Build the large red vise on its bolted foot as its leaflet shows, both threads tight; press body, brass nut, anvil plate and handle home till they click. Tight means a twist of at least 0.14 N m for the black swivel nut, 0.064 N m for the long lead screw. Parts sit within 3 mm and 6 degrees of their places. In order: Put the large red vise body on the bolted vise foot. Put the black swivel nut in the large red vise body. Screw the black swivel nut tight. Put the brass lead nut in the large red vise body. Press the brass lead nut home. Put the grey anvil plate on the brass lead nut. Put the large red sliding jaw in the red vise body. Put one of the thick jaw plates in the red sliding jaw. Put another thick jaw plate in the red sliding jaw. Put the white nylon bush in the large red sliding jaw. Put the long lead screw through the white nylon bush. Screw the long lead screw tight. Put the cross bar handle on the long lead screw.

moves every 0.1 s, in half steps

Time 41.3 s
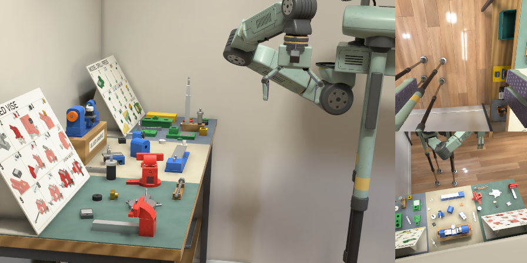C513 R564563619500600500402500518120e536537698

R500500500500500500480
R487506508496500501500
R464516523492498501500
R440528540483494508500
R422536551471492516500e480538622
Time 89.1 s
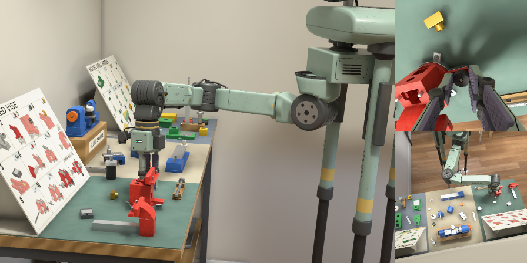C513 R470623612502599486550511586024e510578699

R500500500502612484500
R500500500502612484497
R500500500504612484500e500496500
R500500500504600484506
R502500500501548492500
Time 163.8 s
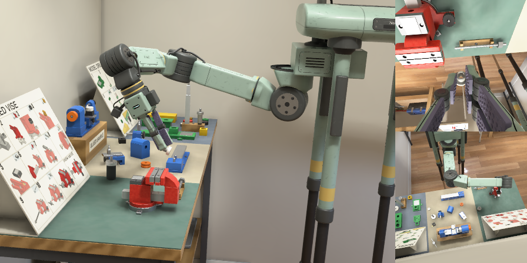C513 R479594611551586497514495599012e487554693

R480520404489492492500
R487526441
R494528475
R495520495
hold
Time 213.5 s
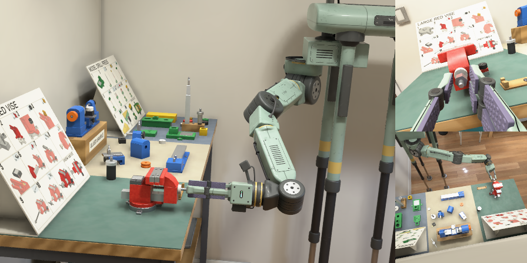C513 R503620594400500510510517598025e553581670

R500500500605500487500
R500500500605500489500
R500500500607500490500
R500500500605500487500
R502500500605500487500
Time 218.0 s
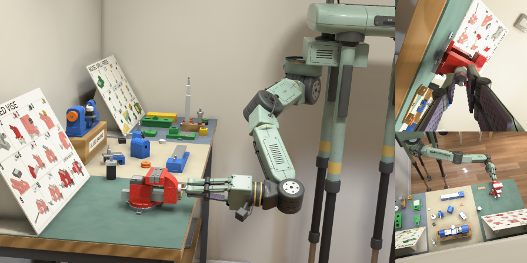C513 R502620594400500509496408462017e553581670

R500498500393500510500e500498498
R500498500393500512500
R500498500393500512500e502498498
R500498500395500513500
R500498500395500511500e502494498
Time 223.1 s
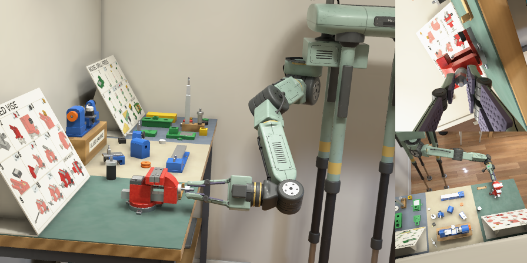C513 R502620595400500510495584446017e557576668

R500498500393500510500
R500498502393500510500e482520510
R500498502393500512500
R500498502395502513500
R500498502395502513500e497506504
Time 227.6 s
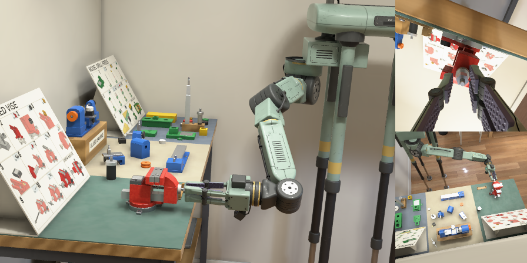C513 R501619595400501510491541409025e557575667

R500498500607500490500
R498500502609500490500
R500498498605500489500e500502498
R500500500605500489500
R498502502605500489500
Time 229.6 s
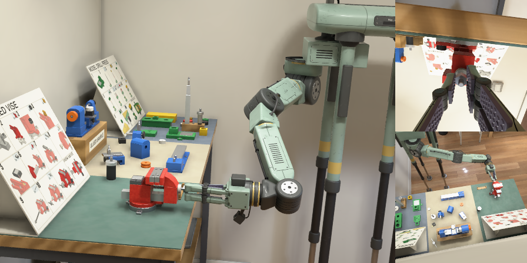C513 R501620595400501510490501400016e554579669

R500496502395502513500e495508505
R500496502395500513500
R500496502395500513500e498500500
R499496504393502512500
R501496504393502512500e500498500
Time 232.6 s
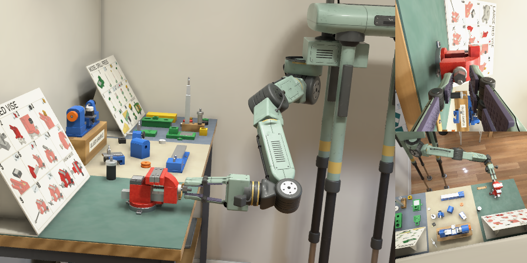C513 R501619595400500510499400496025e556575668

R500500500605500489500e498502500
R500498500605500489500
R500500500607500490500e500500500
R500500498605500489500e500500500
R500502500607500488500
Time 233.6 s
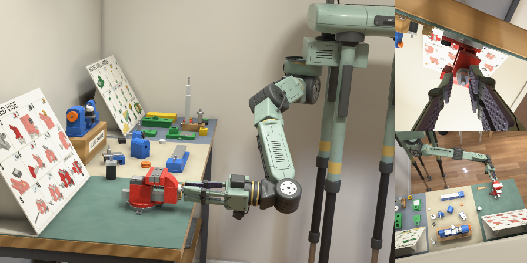C513 R500619595400500510491543410025e557575668

R500498498607500490500
R500502500605500489500e500502498
R500498500607500490500e496504499
R500500502605502489500
R500500500605500489500
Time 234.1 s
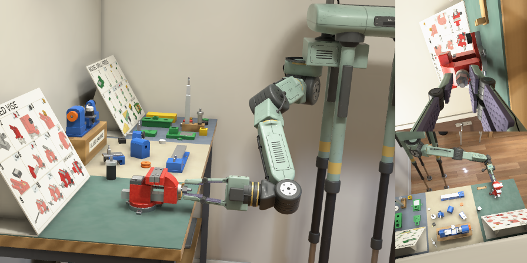C513 R500619595401499510498599486025e557575667

R500498498597500488500
R500500500562500493500
hold
R500502500504500501500
R500500500
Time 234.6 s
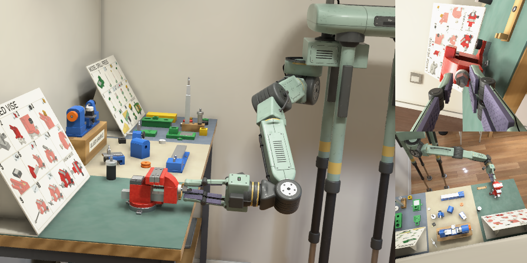C513 R501619595400499510501597523025e559574667

R500500500494500501489
R500500500457500504500
R500500500418500508500
R500500500400500509500
R500498500397500511500
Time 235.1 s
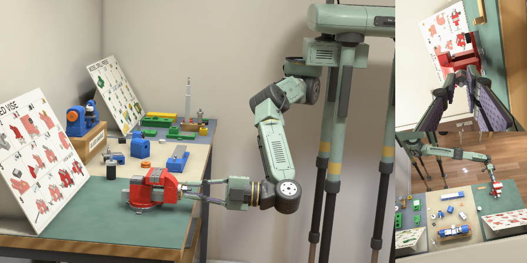C513 R501620595401500510497594465017e557575667

R500498500395500513500
R500496500395500513500
R500496502395498513500e482516510
R500496502397498513500
R500496502395500513500
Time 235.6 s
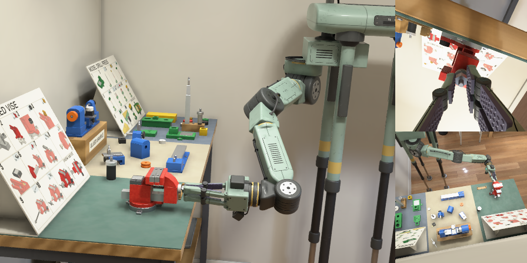C513 R500620595400500509491525404016e554579669

R500496502397500511500
R500494502395500511500
R500494502395500513500e495504503
R501496504397502513500e502502498
R501496504397502513500
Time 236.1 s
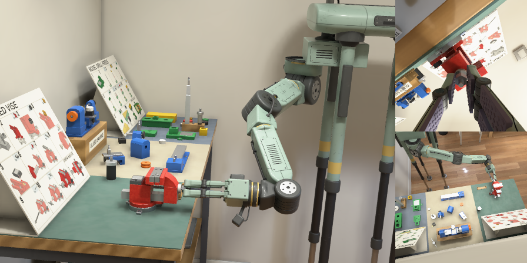C513 R500620594400500509493435425016e552581670

R501496504397500511500e498498500
R501496504395500513500
R501496506397502511500e503496496
R501498506395502511500
R501498506397502511500e505496497
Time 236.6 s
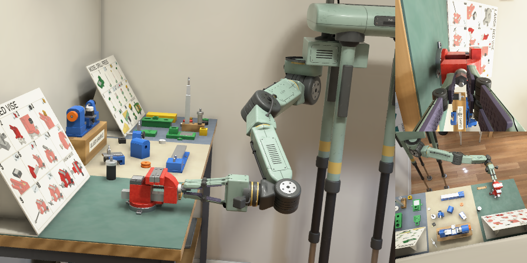C513 R500620594400500508501401511016e551581671

R501498506397502511500
R501498506395502511500e502498498
R501500506397502511500
R501500504397502511500e505504497
R501500504397502511500e504500499
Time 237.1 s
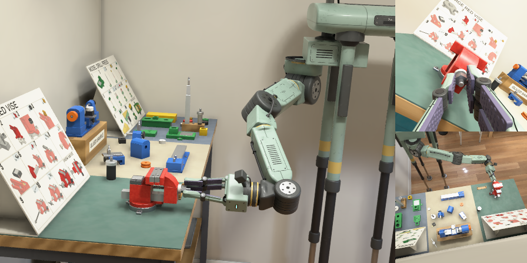C513 R500619595400499509508452588016e552581670

R501500504397502511500e504498501
R501500504402502510500
R501500504422502509500e502502500
R499500504440502507500
R501500504453500505500e500496498
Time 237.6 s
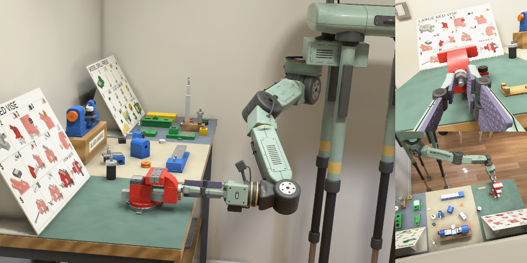C513 R500619595400499510509524597016e552581670

R501500504457500504500
R502500502467502503500
R500500500506500499500
hold
hold
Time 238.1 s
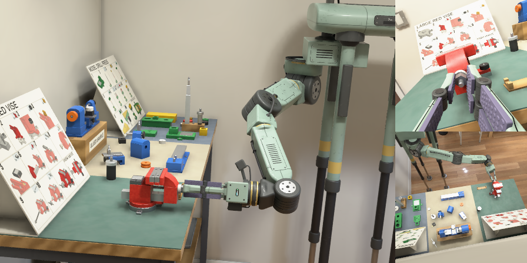C513 R500619595400499509508533594017e552581670

hold
hold
R500498500484500502505
R500498500465500505500
R500500500500500500500
hold
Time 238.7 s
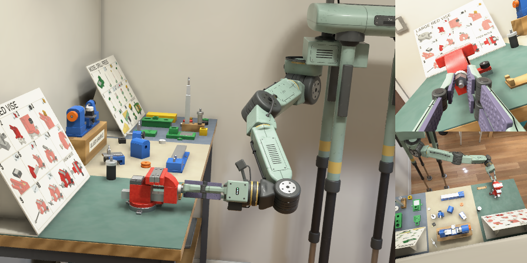C513 R500619595400499509508537592017e552581671

hold
hold
hold
R500500500500500500510
hold
hold
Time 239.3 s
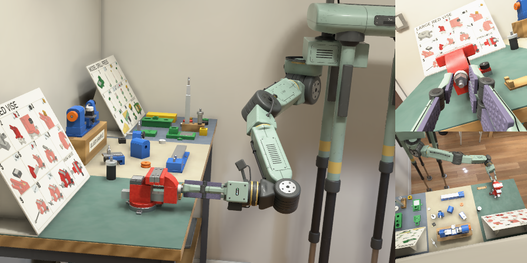C513 R500619595400499509508537593027e552581670

hold
hold
R514498498
R537498497500500498500
R542492504498498486500
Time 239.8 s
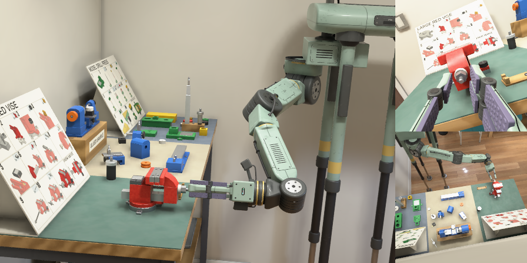C513 R503619595400500509508536593027e553580670

R526480516497494469504e458430526
R501468533494490457500e430400552
R487460547491486450500
R476458553488484448500
R469458556486484447500
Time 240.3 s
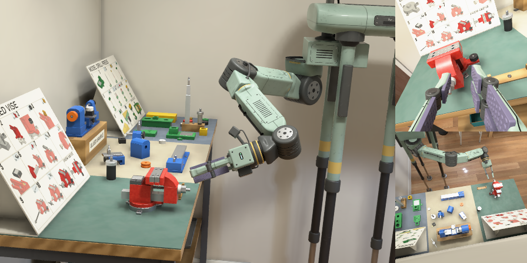C513 R504610605409541495513539591031e534559686

R467458562484482447500
R463456569481480449500
R460456579481480451500
R454454588483478453500
R451454598486480459500
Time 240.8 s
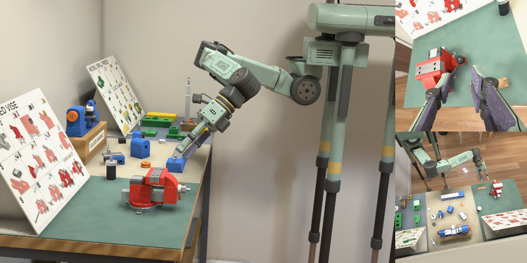C513 R493598625438573471515547587031e513549726

R450456606489482468500
R452462606495486481500
R447466609503490492500
R449474612508494499500
R449478614514496504500
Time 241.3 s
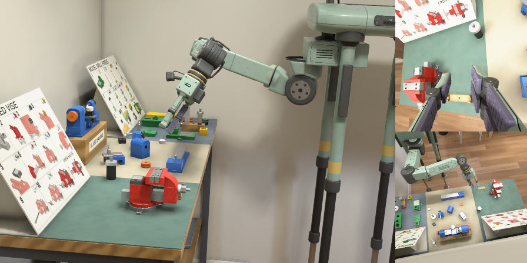C513 R480589654450580466511545589031e511549763

R451484614515496506500
R451488612515496506500
R448492618517498507500
R448494618517498507500
R448498616519498507500
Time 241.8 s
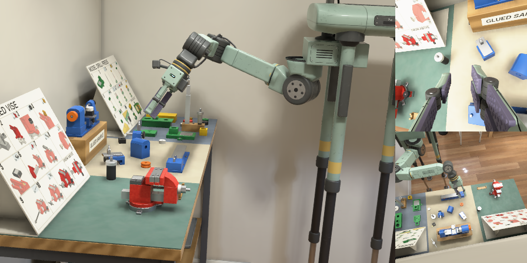C513 R466586685445580476505532595031e519547786

R449504612521498507500
R445506611523500507500
R443508611523500507500
R441510612522500503500
R439512610520498499500
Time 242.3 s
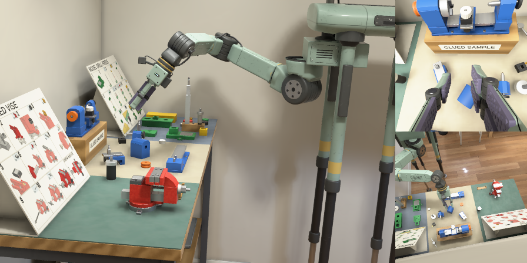C513 R451589715442581492503512599031e527547799

R436514606517498494500
R434516603515496492500
R431518599512496488500
R427520598509494483500
R423524594505494481500
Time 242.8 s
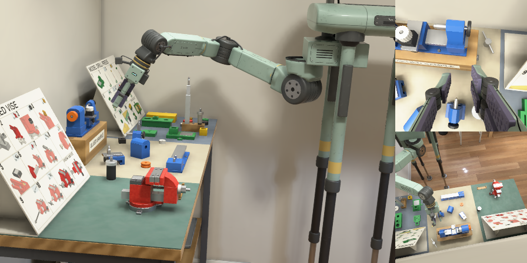C513 R432593742452588498499501600031e529550803

R418528589503492478500
R416532578501492482500
R415540568502496488500
R424552549501498494500
R442562524
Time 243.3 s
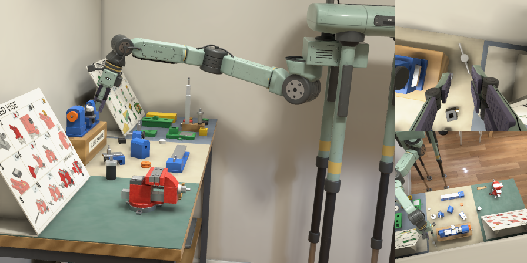C513 R412603760464593497494501600031e519559792

R456568510502500502500
R467564501
R480542497
hold
hold
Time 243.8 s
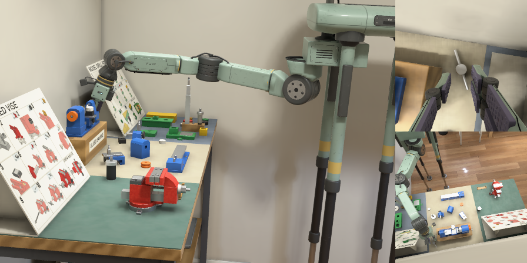C513 R405616761463593497494501600031e515566786

R500498498
hold
R494508499501500496500
R488518498501500490500
R484530498502500488500
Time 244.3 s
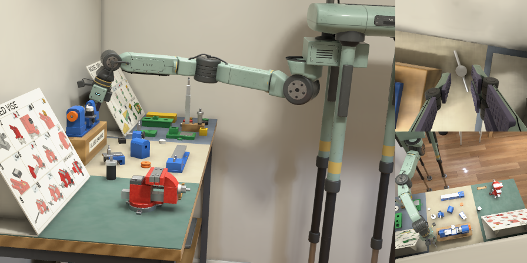C513 R403618761468595498494500600031e513567781

R486540498
R488542500
R486540500
R490530499
hold
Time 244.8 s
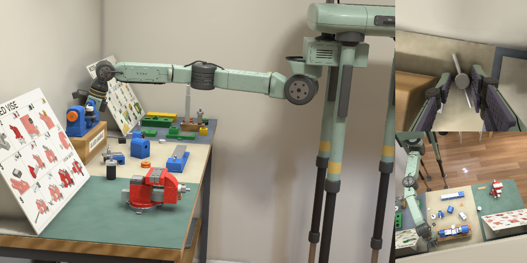C513 R400628760469595498494500600031e509572772

hold
R500498502500500500469
hold
hold
hold
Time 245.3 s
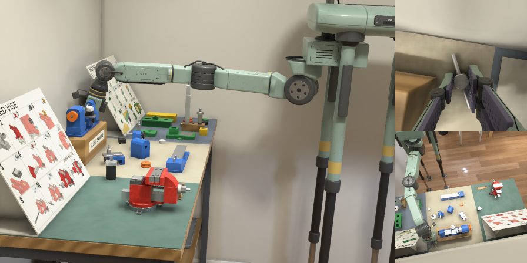C513 R400628760469595498494500600021e509572771

R500500500
hold
hold
hold
hold
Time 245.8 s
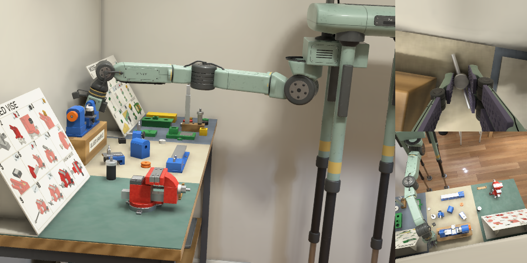C513 R400628760469595498494500600021e509572771

hold
R508478499
R514454500
R520436503
R522436501
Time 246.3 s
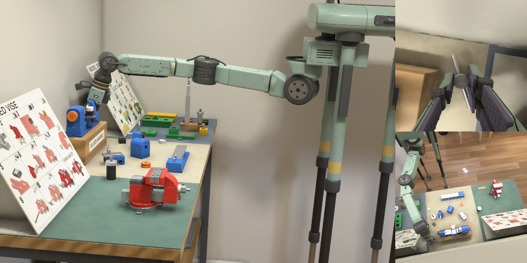C513 R404618761469595499494500600021e511568777

R529434498
R540434492
R566440477
R592450463500498500500
R604464451499496504500
